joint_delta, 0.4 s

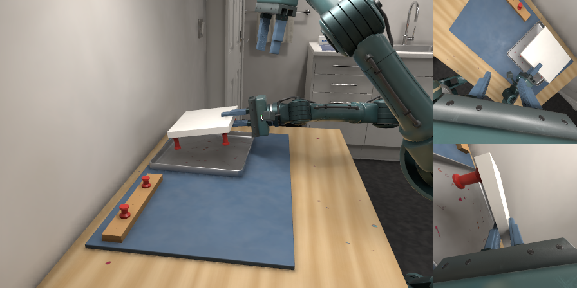R joints 79 -11 -78 61 9 -35 -24, 630 250 123, 78 61 -15, 13 8 99, 18. L joints 149 28 -122 61 124 -116 93, 458 278 346, 6 15 -99, 94 -35 0, 58. Torso joints 253. Base. Camera -144 966 457, 70 -61 -36, -66 -75 0

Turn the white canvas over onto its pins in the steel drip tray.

R495499500500490500504483 L500500500501500500500500 B500500500
